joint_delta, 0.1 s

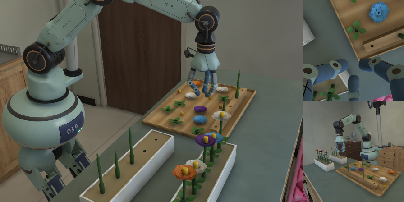R joints -13 34 70 -2 69 -21, 570 133 195, -1 -1 -100, 82 57 -1, 20, tips 0 -18 146, 15 9 147, -16 10 146. Torso joints 274. Base. Camera 911 -841 699, -43 77 -46, 88 48 -3

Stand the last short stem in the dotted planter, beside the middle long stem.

R459552421496524531501t500500500i500500500m500500500 B500500500
